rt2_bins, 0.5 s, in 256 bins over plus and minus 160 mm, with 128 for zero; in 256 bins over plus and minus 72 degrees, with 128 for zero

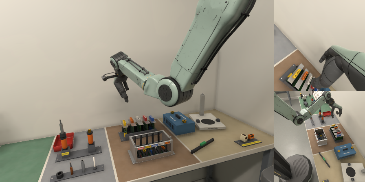R 708 98 1056, -1 -27 -96, 100 -7 1, 45, tips 19 12 149, 19 100 150, 8 53 90, -13 48 80. Base. Camera -195 389 1340, 89 -37 -26, -39 -92 -5

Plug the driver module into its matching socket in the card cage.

0 134 101 55 113 128 124 171 129 128 128 128 128 128 128 128 128 128 128 128 128 128 128
